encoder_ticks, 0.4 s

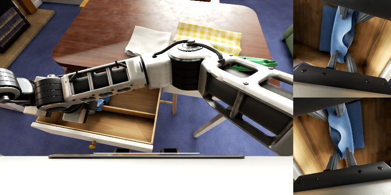R joints 66 -23 -101 78 52 -88 24, 302 197 741, 29 1 -96, 94 -17 29, 24. L joints 37 85 -70 132 -126 55 135, 318 297 741, 26 -11 -96, -95 17 -28, 24. Torso joints 331. Base. Head 0 62. Camera 104 0 1185, 47 0 -88, 0 -100 0
2800,1788,904,2936,2640,1043,2325,24,2469,3012,1249,3549,614,2670,3586,24,331,0,0,2048,2048,2753

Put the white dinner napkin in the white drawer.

2801,1792,909,2944,2641,1043,2328,24,2471,3013,1251,3552,616,2675,3587,24,331,0,0,2048,2048,2752
